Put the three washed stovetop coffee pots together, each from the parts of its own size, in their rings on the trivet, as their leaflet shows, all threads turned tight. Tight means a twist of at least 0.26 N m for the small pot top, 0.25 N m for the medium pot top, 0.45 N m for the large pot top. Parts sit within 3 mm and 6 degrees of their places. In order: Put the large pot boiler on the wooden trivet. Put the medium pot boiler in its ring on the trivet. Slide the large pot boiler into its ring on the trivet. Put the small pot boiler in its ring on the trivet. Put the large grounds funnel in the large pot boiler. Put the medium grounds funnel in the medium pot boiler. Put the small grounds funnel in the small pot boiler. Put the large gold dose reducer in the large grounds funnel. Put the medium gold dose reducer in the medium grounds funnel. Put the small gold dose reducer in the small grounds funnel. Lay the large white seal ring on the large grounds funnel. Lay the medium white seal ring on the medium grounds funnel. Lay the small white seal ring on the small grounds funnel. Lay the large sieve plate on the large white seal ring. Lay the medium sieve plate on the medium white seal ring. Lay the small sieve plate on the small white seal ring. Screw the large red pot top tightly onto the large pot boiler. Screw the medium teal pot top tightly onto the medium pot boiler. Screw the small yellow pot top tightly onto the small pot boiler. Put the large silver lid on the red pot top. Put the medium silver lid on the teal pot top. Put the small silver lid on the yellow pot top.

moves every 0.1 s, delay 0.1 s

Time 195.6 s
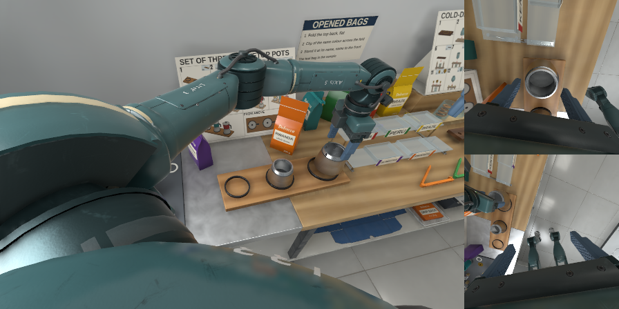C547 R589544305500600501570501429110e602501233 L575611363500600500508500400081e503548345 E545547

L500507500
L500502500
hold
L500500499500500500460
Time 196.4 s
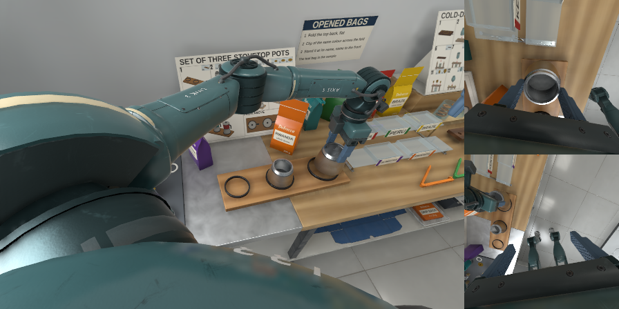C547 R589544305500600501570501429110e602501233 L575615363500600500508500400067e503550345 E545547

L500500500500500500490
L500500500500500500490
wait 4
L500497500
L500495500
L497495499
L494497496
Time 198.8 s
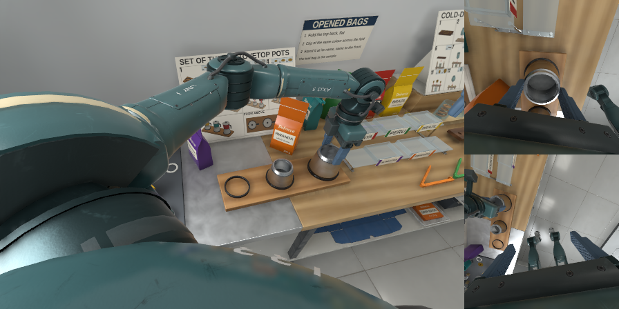C547 R589544305500600501570501429110e602501233 L571614360500600500508500400067e497550348 E545547

L500505500
L500505500
L500505500
L500505500
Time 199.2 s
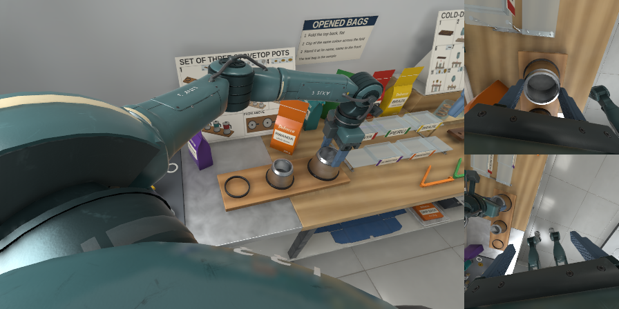C547 R589544305500600501570501429110e602501233 L571616360500600500508500400067e498551348 E545547

L500506500
L500500500
hold
hold
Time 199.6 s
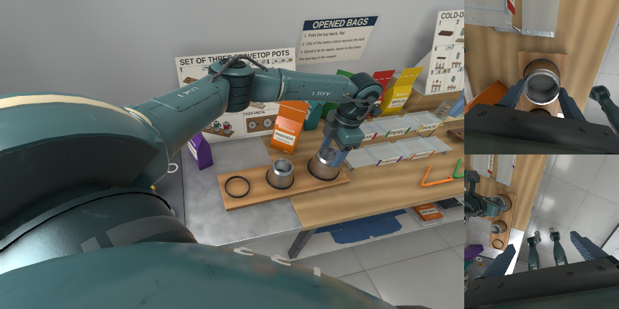C547 R589544305500600501570501429110e602501233 L571616360500600500508500400067e498551348 E545547

hold
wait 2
L500500500500500500510
hold
hold
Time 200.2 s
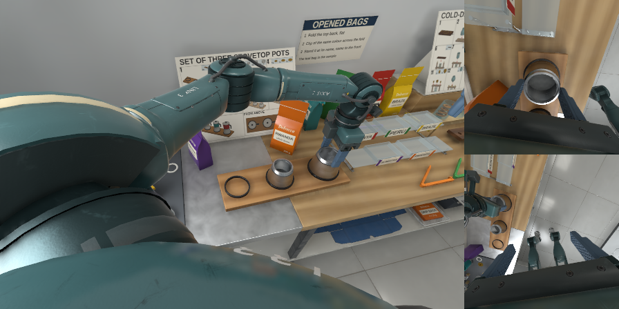C547 R589544305500600501570501429110e602501233 L571616360500600500508500400072e498551348 E545547

hold
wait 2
L499490500
L495481498
L480478493
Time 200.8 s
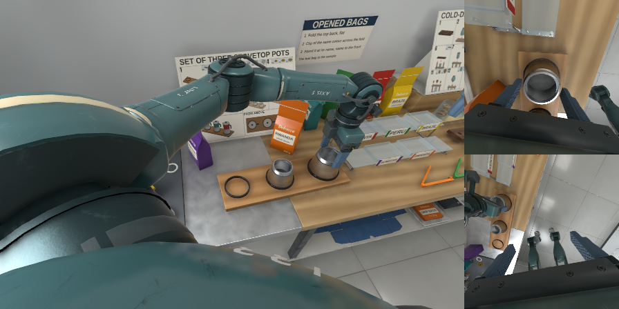C547 R589544305500600501570501429110e602501233 L571614360500600500508500400077e496549349 E545547

L463482488
L452486485
L449491484499500500484
L448495484
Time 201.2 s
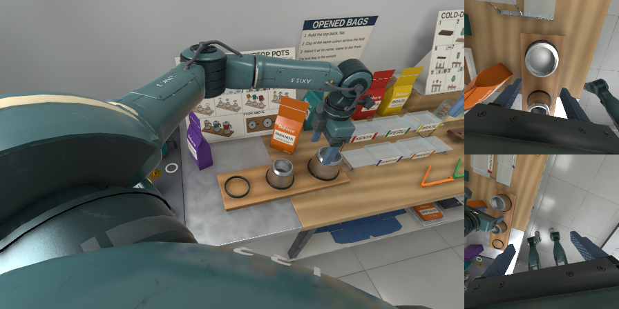C547 R589544305500600501570501429110e602501233 L557607356500600501508501400077e482547354 E545547

L446497485
L445499485
L445500486
L446500487
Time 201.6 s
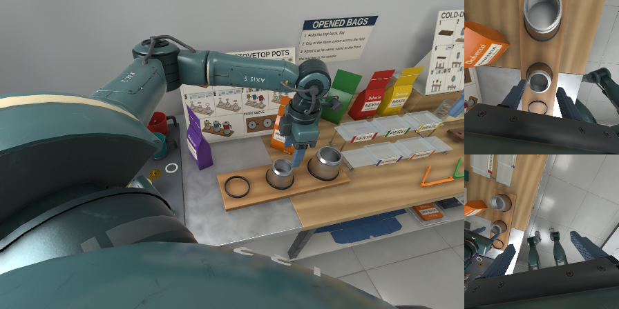C547 R589544305500600501570501429110e602501233 L535605349501600500508500400061e460546357 E545547

L446500488
L445501489
L445502490
L445502491
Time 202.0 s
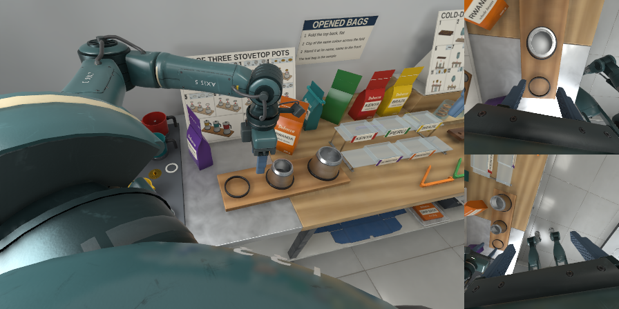C547 R589544305500600501570501429110e602501233 L512605344501600500508500400061e437544353 E545547

L445502492
L444502492
L445502493500500501500
L445503494
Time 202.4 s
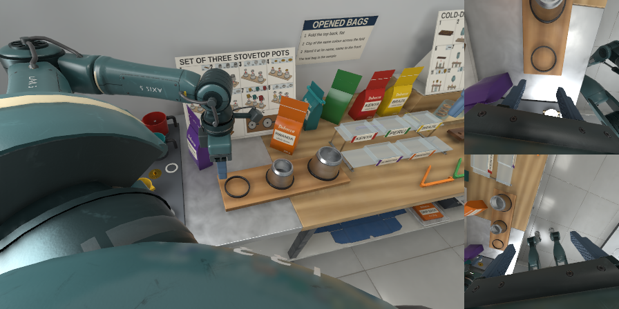C547 R589544305500600501570501429110e602501233 L488605340501600500508500400061e413541340 E545547

L445503495e457488447
L444503496e459487440
L445503497e468488439
L444503498e475486439
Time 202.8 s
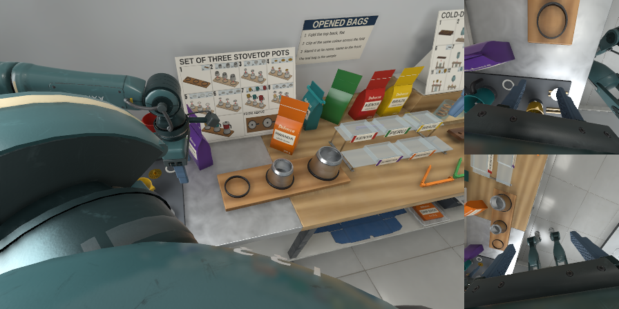C547 R589544305500600501570501429110e602501233 L462606338500600500508500400061e391533310 E545547

L444503499500500501500e482486441
L444503500e489486446
L444504500e493489450
L445504501e497492457
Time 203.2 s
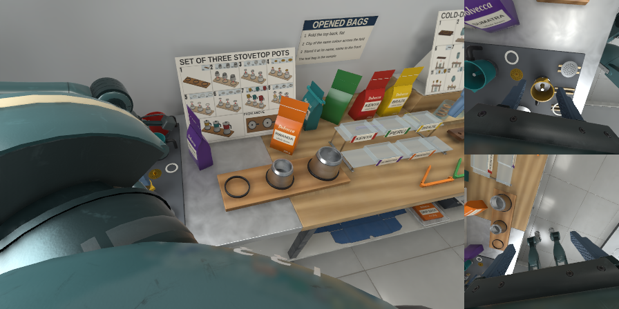C547 R589544305500600501570501429110e602501233 L438608337500600500508500400061e386528287 E545547

L445504501e500494465
L444504502e501495471
L444505503e501498477
L445505504e501501484
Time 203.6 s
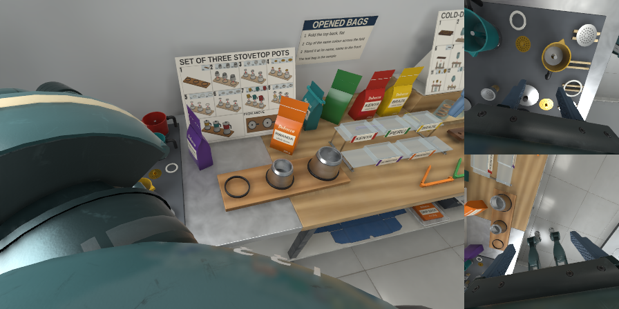C547 R589544305500600501570501429110e602501233 L417609338501600499508499400061e386526276 E545547

L446505505e501500492
L445505506e501493500
L446505506e500496504
L451505506501500502500
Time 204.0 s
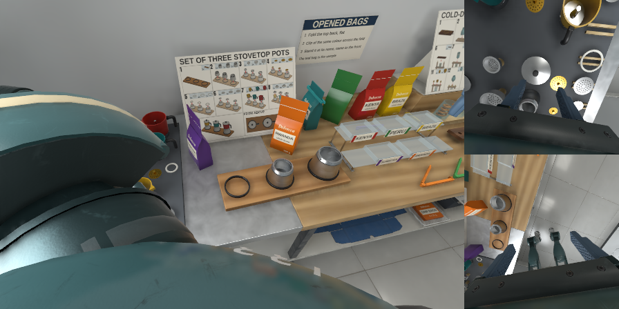C547 R589544305500600501570501429110e602501233 L394611339501600499508499400061e386525272 E545547

L459506506
L470505505500500501500
L481504503
L490502501
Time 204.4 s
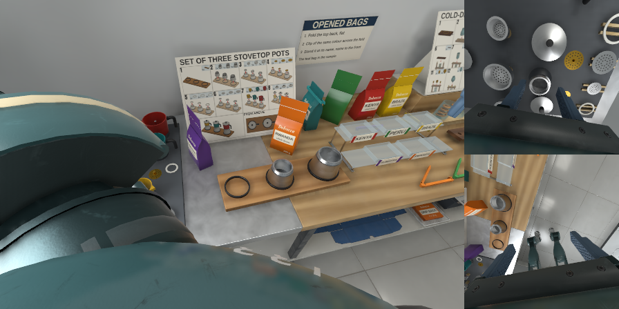C547 R589544305500600501570501429110e602502233 L375614342500600500508500400061e385528275 E545547

hold
hold
L500500500
L500501500
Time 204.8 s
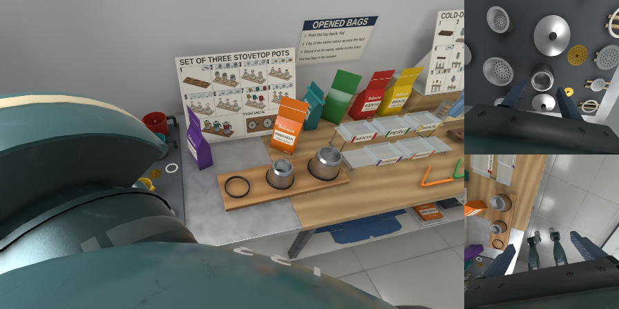C547 R589544305500600501570501429110e602502233 L374614342500600500508500400061e385528275 E545547

L501507500
L502513500e500500504
L502515500e500498508
L500513499e500498507
